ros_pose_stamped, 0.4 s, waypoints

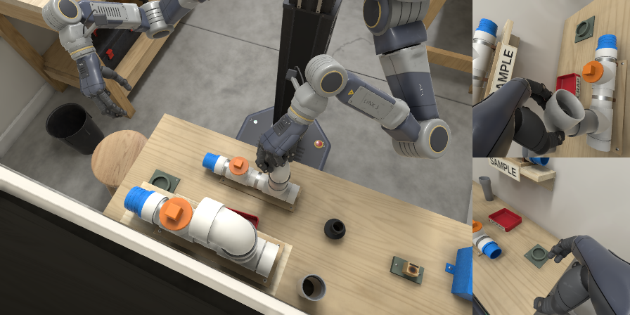R 423 -358 231, -14 40 -91, 94 34 0, 68, tips 15 5 124, 24 88 125, 6 88 125, -10 40 66, -22 39 59. L 423 94 209, 25 26 -93, -71 70 0, 41, tips 15 -19 124, 24 -76 125, 6 -74 125, -10 -43 56, -22 -42 51. Base. Camera 711 156 884, -35 -22 -91, -41 91 -6
right_pose: {position: {x: 0.4226, y: -0.3579, z: 0.2309}, orientation: {x: -0.559, y: -0.800, z: -0.125, w: 0.176}}
right_gripper: {position: 0.0683}
right_thumb: {thumb_x: 0.0150, thumb_y: 0.0049, thumb_z: 0.1244}
right_index: {index_x: 0.0236, index_y: 0.0879, index_z: 0.1255}
right_middle: {middle_x: 0.0061, middle_y: 0.0885, middle_z: 0.1254}
right_ring: {ring_x: -0.0096, ring_y: 0.0398, ring_z: 0.0660}
right_little: {little_x: -0.0215, little_y: 0.0388, little_z: 0.0593}
left_pose: {position: {x: 0.4233, y: 0.0940, z: 0.2085}, orientation: {x: -0.378, y: 0.907, z: 0.073, w: 0.169}}
left_gripper: {position: 0.0406}
left_thumb: {thumb_x: 0.0148, thumb_y: -0.0194, thumb_z: 0.1241}
left_index: {index_x: 0.0244, index_y: -0.0764, index_z: 0.1253}
left_middle: {middle_x: 0.0059, middle_y: -0.0736, middle_z: 0.1247}
left_ring: {ring_x: -0.0103, ring_y: -0.0426, ring_z: 0.0558}
left_little: {little_x: -0.0219, little_y: -0.0421, little_z: 0.0506}
base: {forward: 0.0000, left: 0.0000, turn_left: 0.000}

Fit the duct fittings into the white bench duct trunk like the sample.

right_pose: {position: {x: 0.4231, y: -0.3585, z: 0.2312}, orientation: {x: -0.559, y: -0.801, z: -0.125, w: 0.176}}
right_gripper: {position: 0.0693}
right_thumb: {thumb_x: 0.0144, thumb_y: 0.0046, thumb_z: 0.1244}
right_index: {index_x: 0.0235, index_y: 0.0878, index_z: 0.1255}
right_middle: {middle_x: 0.0061, middle_y: 0.0892, middle_z: 0.1253}
right_little: {little_x: -0.0213, little_y: 0.0387, little_z: 0.0593}
left_pose: {position: {x: 0.4291, y: 0.0901, z: 0.2082}, orientation: {x: -0.584, y: 0.790, z: 0.116, w: 0.146}}
left_gripper: {position: 0.0260}
left_thumb: {thumb_x: 0.0196, thumb_y: -0.0579, thumb_z: 0.1102}
left_index: {index_x: 0.0217, index_y: -0.0534, index_z: 0.1193}
left_middle: {middle_x: 0.0054, middle_y: -0.0566, middle_z: 0.1187}
left_ring: {ring_x: -0.0105, ring_y: -0.0428, ring_z: 0.0558}
left_little: {little_x: -0.0214, little_y: -0.0421, little_z: 0.0505}
base: {forward: 0.0000, left: 0.0002, turn_left: 0.000}
